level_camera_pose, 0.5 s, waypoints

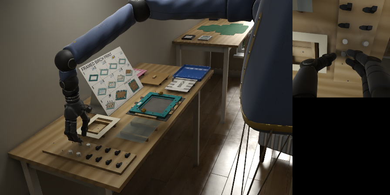R -344 715 1153, 2 100 0, -41 1 -91, 28, tips 0 -26 176, 15 24 178, -15 24 178. Base. Camera 773, -3 43 90, 100 6 0
R414679538502600500459501409028t500500500i500500500m500500500 B500500500

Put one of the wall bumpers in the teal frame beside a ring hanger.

R412681537501600500455500411027t500499500
